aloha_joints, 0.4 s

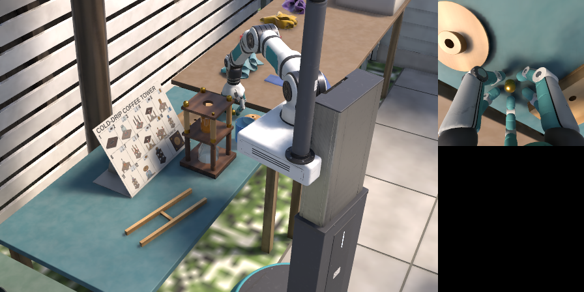R joints 31 82 52 0 46 -28, 639 -347 19, 0 0 -100, 100 -5 0, 44, tips 0 -30 146, 29 -9 147, 18 25 147, -18 24 147, -28 -9 147. Torso joints 846. Base. Camera -765 1376 1438, 53 -61 -59, -76 -66 0
[0.542, 1.426, 0.914, 0.004, 0.800, -0.490, 0.28, 0.000, -0.030, 0.146, 0.029, -0.009, 0.147, 0.018, 0.025, 0.147, -0.018, 0.024, 0.147, -0.028, -0.009, 0.147, 0.846, 0.000, 0.000, 0.000]

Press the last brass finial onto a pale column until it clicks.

[0.546, 1.424, 0.915, 0.004, 0.800, -0.494, 0.20, 0.000, -0.023, 0.146, 0.022, -0.007, 0.147, 0.013, 0.018, 0.147, -0.014, 0.019, 0.147, -0.021, -0.007, 0.147, 0.846, 0.000, 0.000, 0.000]
